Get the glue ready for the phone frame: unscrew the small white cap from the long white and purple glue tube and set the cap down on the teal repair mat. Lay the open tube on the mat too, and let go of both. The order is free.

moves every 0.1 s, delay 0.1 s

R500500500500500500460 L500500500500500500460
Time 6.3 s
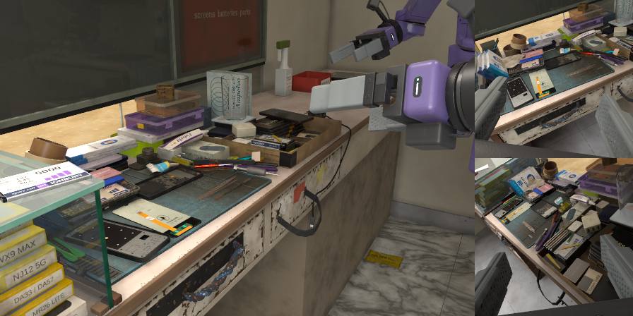C520 R565534526414534462466517592093e614469477 L530529373439528575578536551094e640508298

R491503498502499498460e488503495 L497502504499500502460
R476507494506497496461e475506489 L493506511496500504460
R459512491511494493500e464510481 L487511519493501507474
R446515488514493491500e461514476 L483515525491501509500
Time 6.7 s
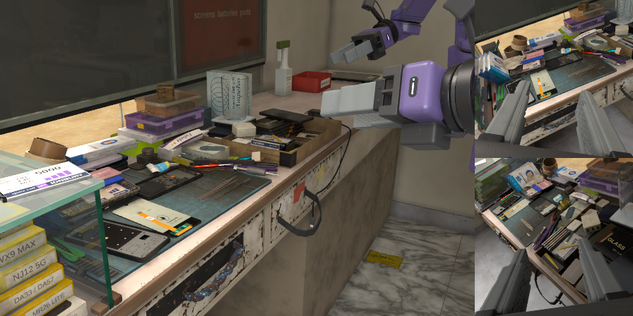C520 R560535525416538462464514592050e611470476 L529530375439528574577539550036e639508298

R440518487516492490500e460518474 L481517528490501511500
R438518486516492489500e460522473 L481517530489501512500
R438519487516492489500e461524475 L480518530488501512500
R438519488516492490500e463527477 L480518531488501513500
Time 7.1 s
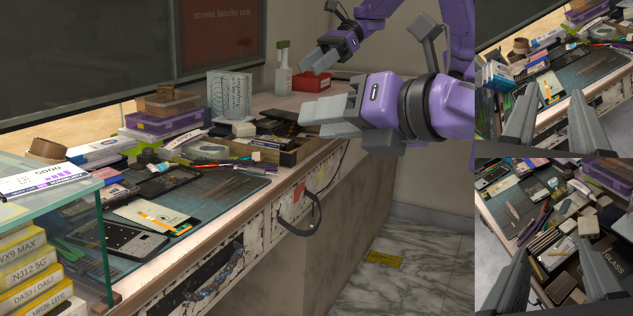C520 R540541521426556462456502590050e597476467 L522536385436529571572555542033e629507301

R437521489516493490500e465528480 L480518531489501513500
R438521490516493490500e466530483 L480517532489501513500
R438522491516493490500e466532487 L480517531489500512500
R438523492515493491500e467533492 L480517531488500512500
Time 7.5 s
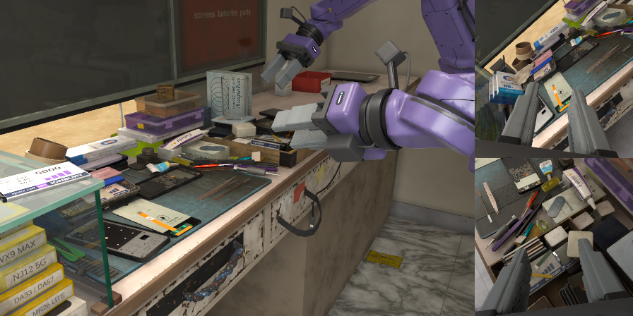C520 R518549517438571468447492584050e584486460 L515542396433529568563570532033e618507307

R438525494515493491500e468535497 L480517531488501513500
R439526495514493491500e469535502 L480517532488501513500
R441527496514493492500e470536507 L480517530489501512500
R442527497513494493500e471537511 L481515528490500511500
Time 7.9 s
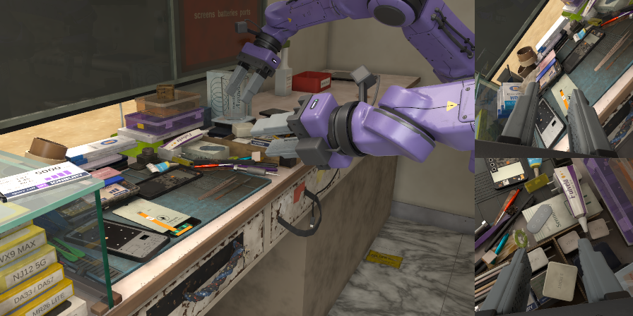C520 R496558515450583476438484577050e572497459 L508548407429528565552583521033e607508316

R448526499512495494500 L484513524491500510500
R455522500510496495500 L487511520493500508500
R469515500507497497500 L491508514495501506500
hold
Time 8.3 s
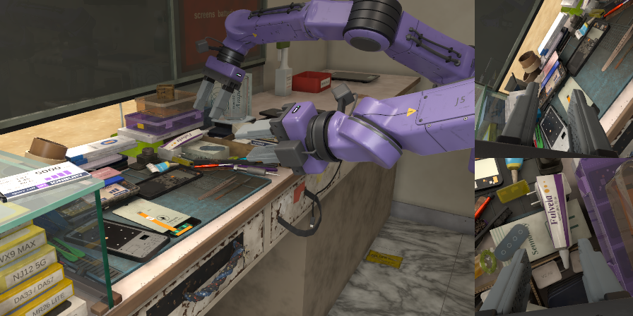C520 R478567514458590485431480570050e563510464 L502553416426526562542590511033e599508326

R495501500502500500500
hold
hold
R499502501
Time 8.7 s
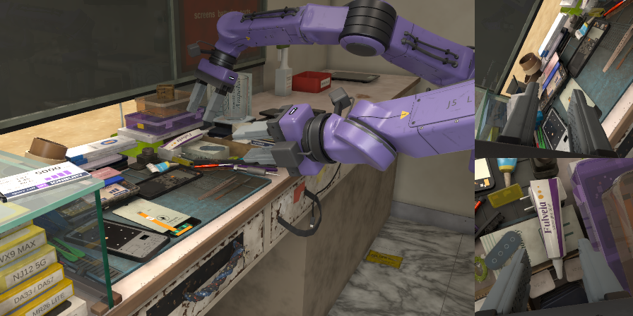C520 R476568514459590487431479569050e561512466 L502554417426526563540591510033e598509327

R495512499
R491522497500501500500e494515500
R488529495
R488528496500501500500
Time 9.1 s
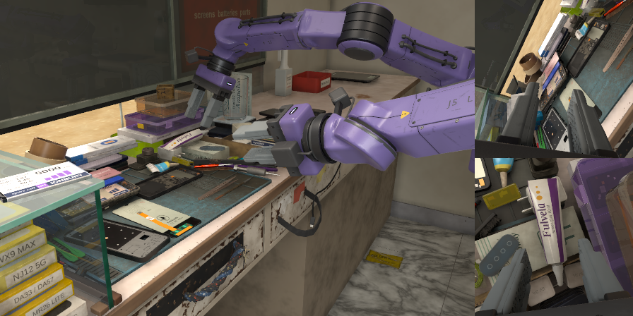C520 R474572513459590487431479570050e560514466 L502554417426526562540591510033e598509327

R490524497
R493518498
R496511499
hold
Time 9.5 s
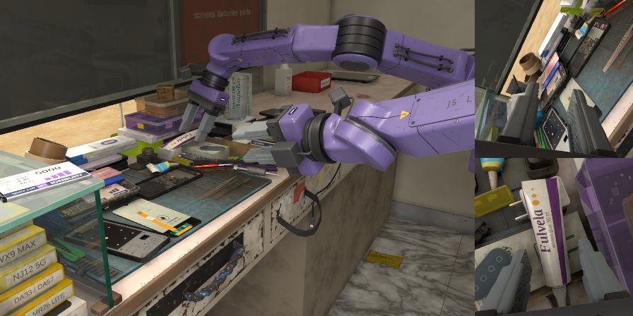C520 R471581512459590487432479570050e558520467 L502554417426526562540591510033e598509327

R499501499
R499500499500500500460
R499500499500500500460
R500500500500500500460
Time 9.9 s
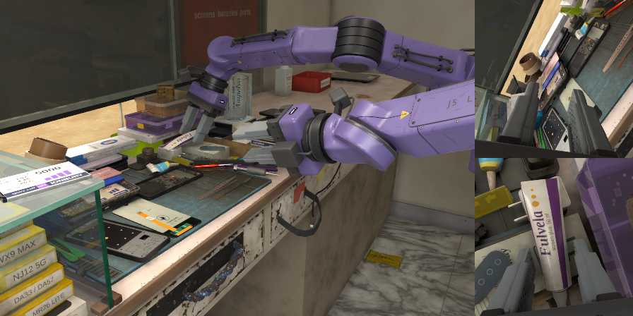C520 R470581512459590487432479570030e558520467 L502554417426526562540591510033e598509327

R501499500500500500490
R501499500500500500490
R500499500500500500490
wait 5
R503487500498502500500 L500500500488504510500
R505474500495505499500e504488501 L500500500476508520500
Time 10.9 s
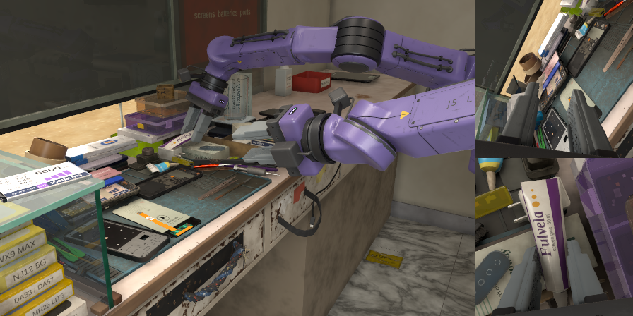C520 R470581512459590487432479570029e558520467 L502554417426526562540591510033e598509327

R508459497491509499500 L500499500467511528500
R510455493488512498500 L501499501466512529500
R508460486486514498500 L499500501471510524500
R506472480484515497500 L498501501477508519500
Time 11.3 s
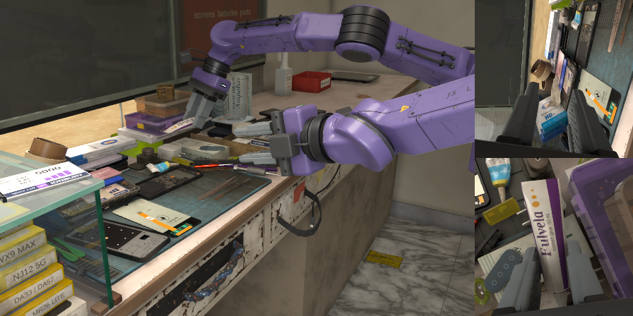C520 R472570511459589483438486578029e560514468 L501554417426526562513596476033e598506330

R503485473483515497500 L496502502481506516500
R502494470483515497500e507491490 L496502503482506515500
R502499468484515497500e506494487 L496502504482506515500
R501500467484515497500e507495486 L495502503483506514500
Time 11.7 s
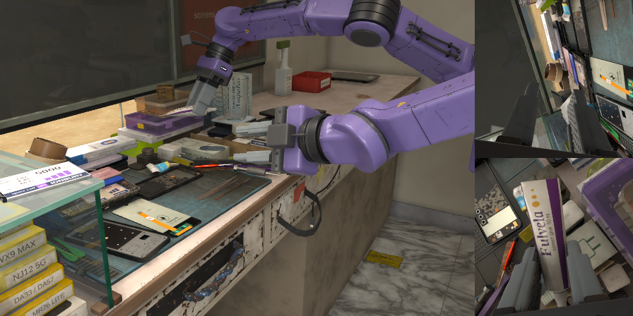C520 R474563503457587473454505589029e563507466 L500554418426526562489586451033e598503334

R501500467484515497500e507493487 L495502503483506514500
R501500467483515497500e508493487 L495502503483506514500
R501500468483516498500 L495502504483506515500
R501500468483516498500 L494502504483506515500
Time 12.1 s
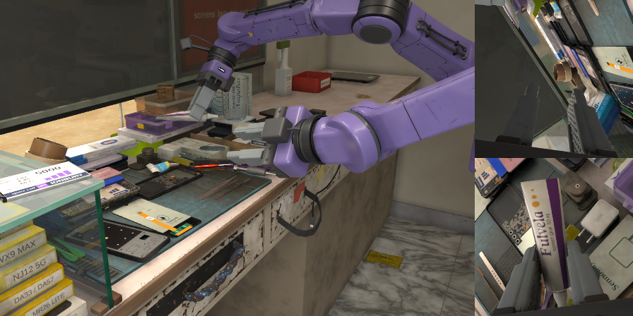C520 R474563491455582465472524593029e566505461 L499555419426526562471570435033e597501338

R500500468484515497500e512485495 L494502504483506515500
R500500468484515497500e514480501 L493502504483506514500
R500500468484515497500e515478504 L494503505482506514500
R501500469483516498500e515479504 L494502505482506514500
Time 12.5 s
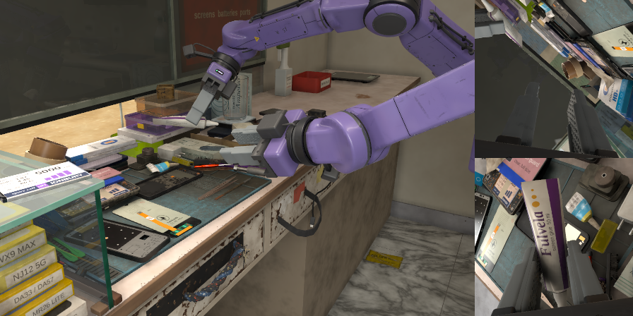C520 R474563480450576458491543590029e570501458 L496556420426526562454549426033e596501343

R501499469483515498500e514480506 L495502504483506515500
R501500469483515497500e514481508 L495502503483506515500
R500500468484515497500e513482510 L495502503483506515500
R500500468484515497500e512483512 L495501504483505515500
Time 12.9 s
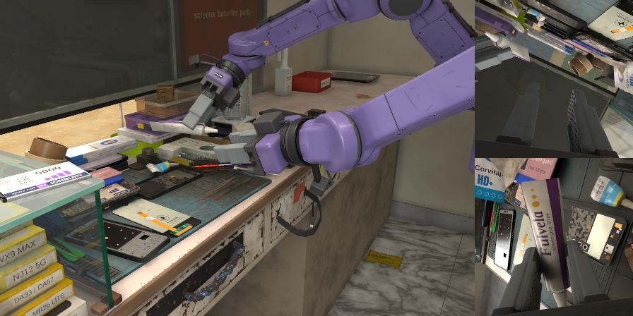C520 R474563469443568453508561579029e575493460 L494557422426526562442523422033e595500348

R500499469484515498500e511485511 L495502504483505514500
R501499469484515498500e510489506 L495501503483506515500
R501500470484516497500e509491506 L496502502482506514500
R500500469484516497500e507492506 L496502502483506515500
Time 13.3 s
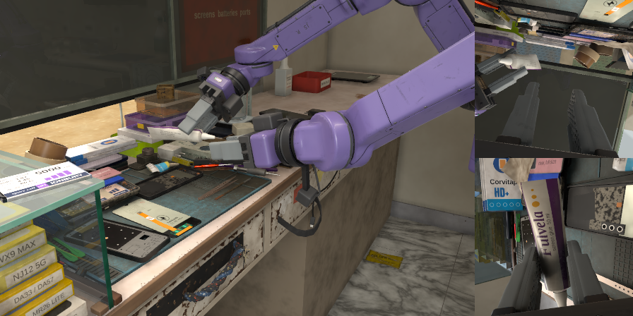C520 R474563458436560452524575562029e579488464 L492557423426526562435495424033e595498355

R500500470483516497500e505492511 L496501502483506515500
R500500470483515498500e504494509 L497501503483506515500
R500500471484514498500e503496507 L497501503483506514500
R500499472485513498500e502498503 L497501502482505514500
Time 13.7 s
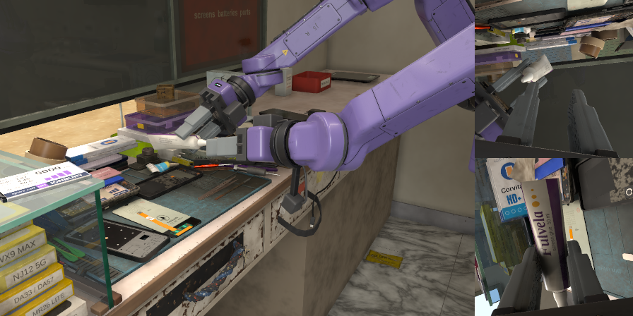C520 R474564447429553454537584540029e581486466 L491558424426526562433467434033e595498360

R501499477487512498500e502499498 L497500502483506515500
R501500482490510498500 L498501502483505514500e500501507
R501501489494506499500 L499501501489504510500
hold
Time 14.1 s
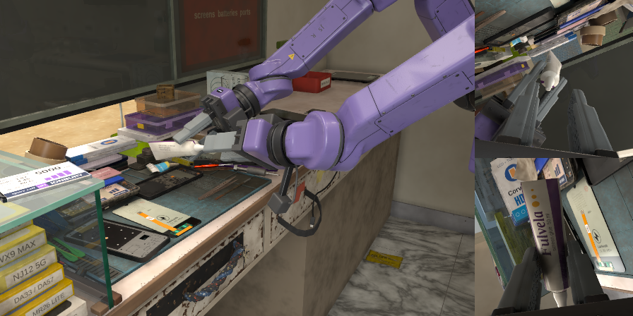C520 R474564438423548457544588519029e582485466 L490558425426526562436443448033e596498365

R500500498
hold
hold
L493503506500500499500
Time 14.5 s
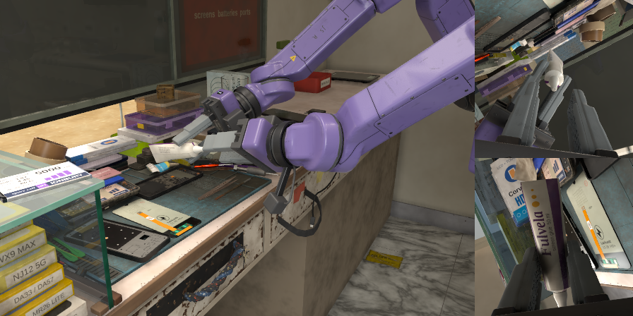C520 R474564437423547457545588516029e582485465 L490559425426525562438438452033e595498364

L486505511499500499500e489515500
L481507515e485522498
L482507514e486522498
L485506511500499500500e489519501
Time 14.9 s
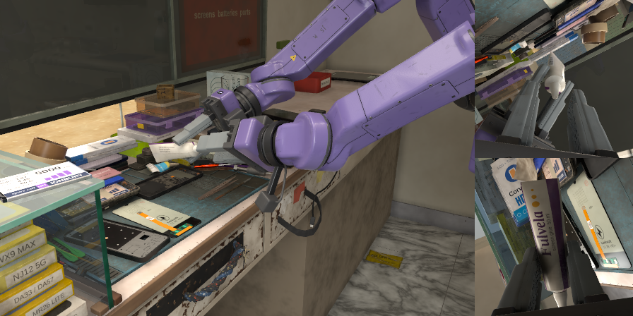C520 R474564437423547457545588516029e582485465 L486560428426527562438438453033e592502364

L489504509
L493501506
hold
L499500500
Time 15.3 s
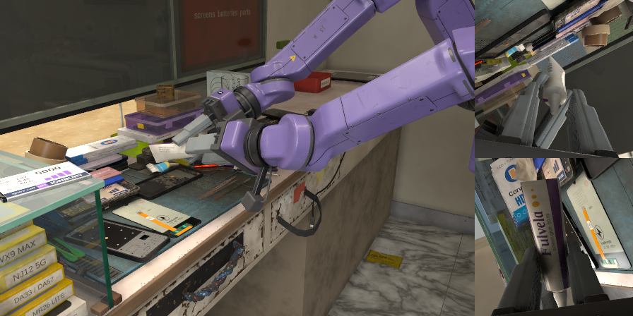C520 R474564437423547457545588516029e582485465 L482562432426527562438438452033e589508365

L501500499500500500468
hold
hold
L500500500
